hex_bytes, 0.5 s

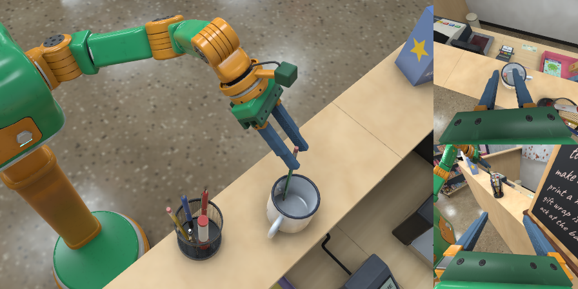R -414 546 109, 89 42 15, 8 18 -98, 80. L 142 592 329, 59 71 -38, -46 -9 -88, 30. Camera 753, 2 86 50, 100 -2 0

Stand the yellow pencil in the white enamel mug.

8037FD8048008008000008508A85698017F282A9ED
